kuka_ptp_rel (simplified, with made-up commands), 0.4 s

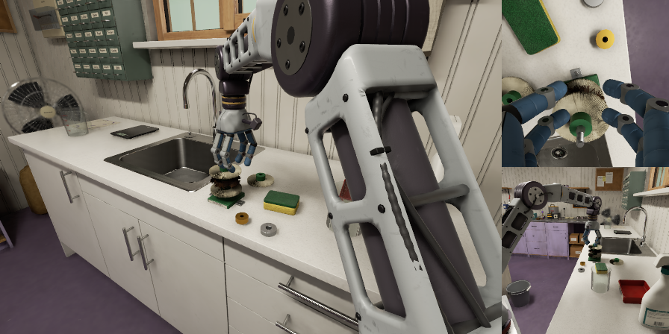R joints -5 31 70 0 79 -116, 937 54 143, 0 1 -100, -52 86 1, 38, tips 18 -27 146, 18 27 146, -18 27 146, -18 -27 146. Torso joints 311. Base. Head -14 24. Camera 331 167 407, 88 -23 -41, -25 -97 0

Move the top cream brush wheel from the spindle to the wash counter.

PTP_REL {A1 -1.17, A2 7.98, A3 -15.54, A4 -0.01, A5 7.55, A6 1.25}
